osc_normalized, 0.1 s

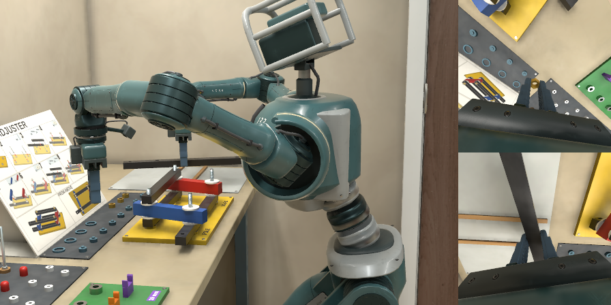R 416 -319 84, 0 0 -100, -30 96 -1, 25. L 458 250 136, 0 0 -100, -49 87 0, 16. Base. Camera -96 1515 516, 19 -96 -21, -98 -19 -2

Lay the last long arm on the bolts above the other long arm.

[-0.045, 0.123, 0.056, -0.004, -0.003, 0.113, 0.77, 0.000, 0.000, 0.000, 0.000, 0.000, 0.000, 0.88, 0.000, 0.000, 0.000]
